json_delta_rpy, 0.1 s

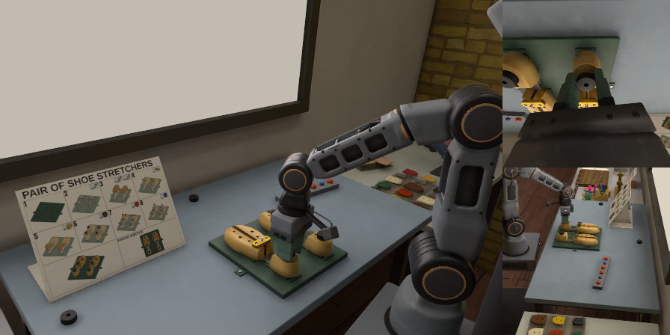R 342 125 81, 0 0 -100, -6 100 0, 28. Base. Camera -50 773 600, 57 -72 -40, -77 -64 5

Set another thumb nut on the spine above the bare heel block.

{"arm": {"position": {"x": 0.3, "y": 0.1, "z": -1.2}, "grip": 0.19}}
